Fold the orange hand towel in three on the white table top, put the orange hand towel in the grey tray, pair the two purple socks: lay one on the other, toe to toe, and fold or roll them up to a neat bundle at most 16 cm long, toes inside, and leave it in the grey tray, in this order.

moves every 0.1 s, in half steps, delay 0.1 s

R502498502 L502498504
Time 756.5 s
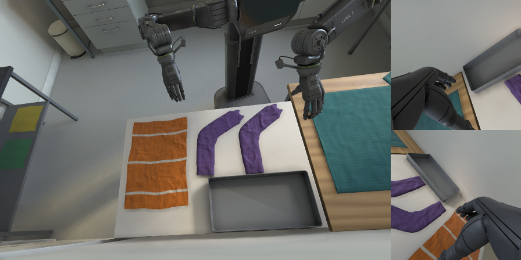C565 R463665370500600500525500403081t513490603i518589604m503590605r489590602l476588586e428655453 L568659338500600500476500597080t513510603i518411604m503410605r489410602l476412586e621606410

hold
R504500500
R508504498500498498500
R514510494e500508490
R520516489500496496500e501514484
R528520485498496496500e503516476
R535524481498494496500e503516472
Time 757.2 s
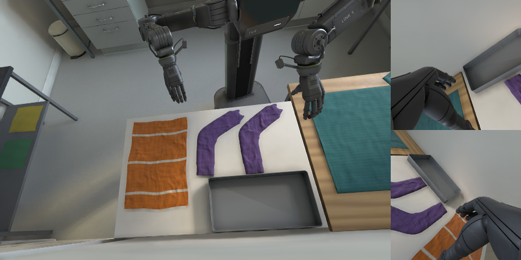C565 R464667369501600500526500403081t513490603i518589604m503590605r489590602l476588586e429656452 L568659338500600500476500597080t513510603i518411604m503410605r489410602l476412586e621606410

R543526477498492496500e503516468
R549528476498490494500e505516462
R557530474498490494500e505514460
R563532472498488496500e505514456 L502500502
R567534472498488498500e508512450
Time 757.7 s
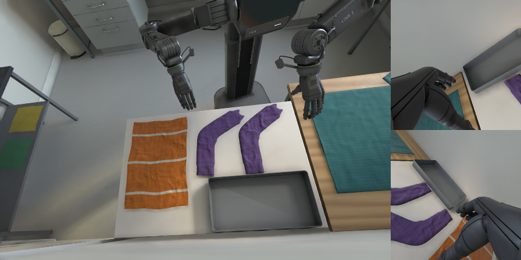C565 R473673363505600500531498405081t513490603i518589604m503590605r489590602l476588586e429659445 L568659338500600500476500597080t513510603i518411604m503410605r489410602l476412586e621606410

R571534474498486498500e508508450
R573534476496486500500e510502448
R573534478496484502500e508496450
R571536482496484504500e510492450
R567536484496484504500e510486452
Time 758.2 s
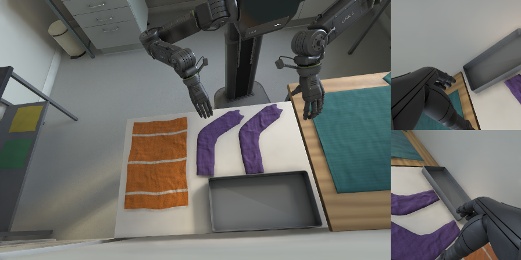C565 R488681357506600499541497409081t513490603i518589604m503590605r489590602l476588586e431660434 L568660338500600500476500597080t513510603i518411604m503410605r489410602l476412586e621606410

R560536488496486506500e509484456
R552536492494488508500e507478462
R542538497494488510500e505474470
R530540501494490512500e505468474
R516540503496492514500e503466480
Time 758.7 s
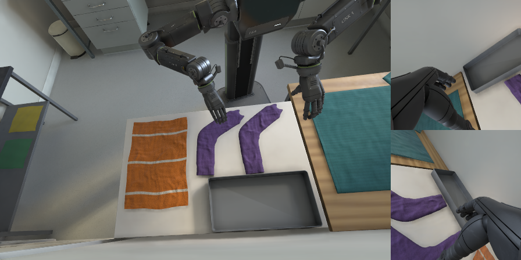C565 R500689354500600497550497414081t513490603i518589604m503590605r489590602l476588586e433656425 L568660338500600500476500597080t513510603i518411604m503410605r489410602l476412586e621606410

R504540506496494514500e500464488
R490542510496498512500e498462498
R480544513498500512500e494466508
R469544517498502510500e494468514 Le498500498
R463542519500502510500e493470520
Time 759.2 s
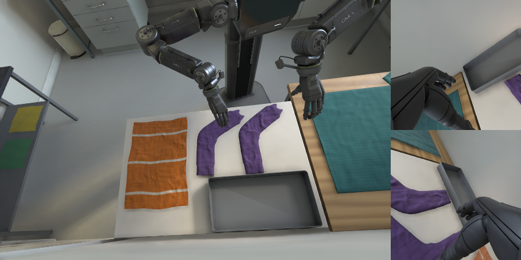C565 R500698355491599493553499416081t513490603i518589604m503590605r489590602l476588586e432648423 L568660338500600500476500597080t513510603i518411604m503410605r489410602l476412586e621606410

R457540523500506508500e491478526 Le496504498
R455544529502508506500e491484532 Le498504498
R455542531502508502500e489490534
R459542535502508500500e491496538 Le498502498
R463542537502508498500e489500538
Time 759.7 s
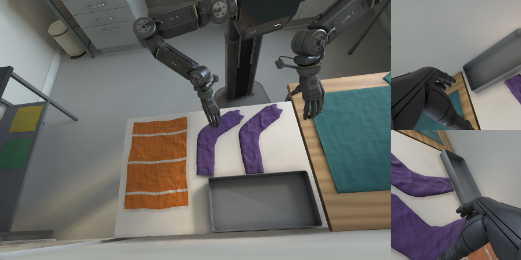C565 R491707359486599493550501414081t513490603i518589604m503590605r489590602l476588586e431643429 L568659338500600500476500597080t513510603i518411604m503410605r489410602l476412586e621606410

R469540539502510494500e491504538
R475540541504508492500e491510536
R481538539504508492500e493512534
R489536538504508492500e495516532 Le500502498
R495534538504506490500e495516526
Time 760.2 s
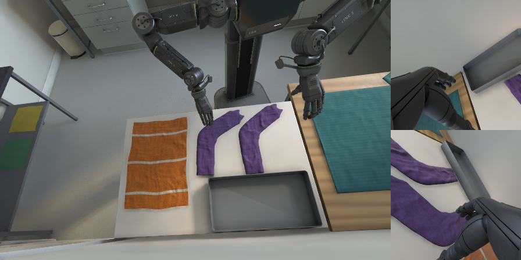C565 R484717367490599496544501410081t513490603i518589604m503590605r489590602l476588586e429644439 L568659338500600500476500597080t513510603i518411604m503410605r489410602l476412586e621607410

R499530534504506490500e497520526 Le498504496
R503528532504504490500e499518522
R505522526502504490500e501520518
R507518524502502492500e500512514
R507514520502502494500e500512512
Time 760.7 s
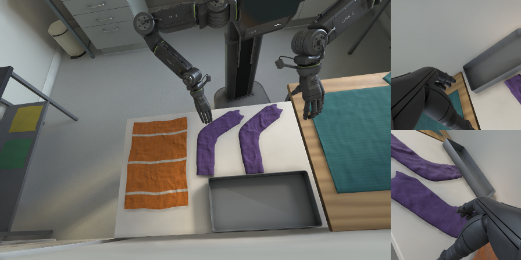C565 R484723373496600499541500409081t513490603i518589604m503590605r489590602l476588586e428647443 L568659338500600500476500597080t513510603i518411604m503410605r489410602l476412586e621607410

R508510514502502496500e500510506
R506506510
hold
hold
hold
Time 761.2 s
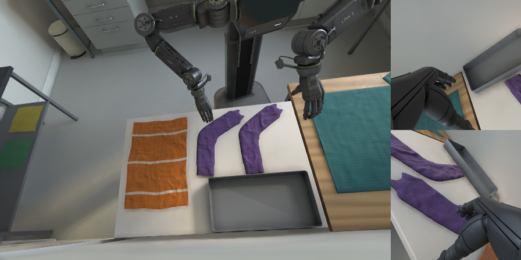C565 R485725376500600500540500408081t513490603i518589604m503590605r489590602l476588586e428649445 L568660338500600500476500597080t513510603i518411604m503410605r489410602l476412586e621607410

hold
hold
R502498504
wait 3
Rt500502501i500498501m500498500r500498500l500499501 L495514516500502500500t500498501i500502501m500502500r500502500l500501501
Rt500507501i500493501m500492500r500492500l500495503 L489530532500504500500t500493501i500507501m500508500r500508500l500506503
Rt500511501i500488501m500488500r500488500l500491504 L480556553500508500500t500489501i500512501m500512500r500512500l500509504
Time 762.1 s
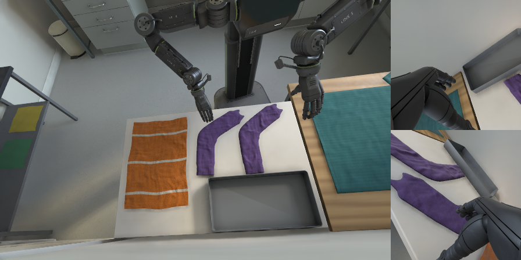C565 R485725376500600500540500408081t513491604i518588605m503588605r489588602l476587586e428649445 L568661339500600500476500597080t513509604i518412605m503412605r490411602l476413586e622607410

Rt500512500i500488500m500488500r500488500l501491504 L476574569500510500500t500488500i500512500m500512500r500512500e508504500
Rt500512500i500489500m500488500r500488500l501492503 L471588581500512500500t500488500i500511500m500512500r500512500l500506503e504506498
Ri500495500m500493500r500493500l500493502 L467592587500514500500i500505500m500507500r500507500l501507502e496510494
Rt500511500i500494500r500493500l500492501 L465596589500514502500t500489500i500506500r500507500l501509502e492518488
Rt500503500i500499500m500498500r500498500l500497500 L465596589502514502500t500497500i500501500m500502500r500502500l500504501e485524483
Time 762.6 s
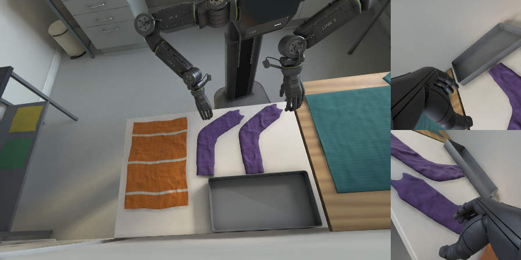C565 R485725376500600500540500408052t513508604i518572606m503572605r490571602l477574592e428649445 L562678354501600499484501599051t513492604i518428606m503428605r490428602l477426592e623608410

Rt500505500i500498500m500498500r500497500l500498500 L467596589502514500500t500495500i500502500m500502500r500503500l500503500e479530479
Rt501518497i500490499m500493499r500499500l500499500 L467596589502514500500t501482497i500510499m500507499e471534477
Rt500501500i500499500m500499500 L467596589500514500500t500499500i500501500m500501500e469548473
Rt500495500i500501500m500499500 L467598589500514500500t500505500i500499500m500501500e475576467
Ri500503500 L467596587500514500500i500497500e489612462
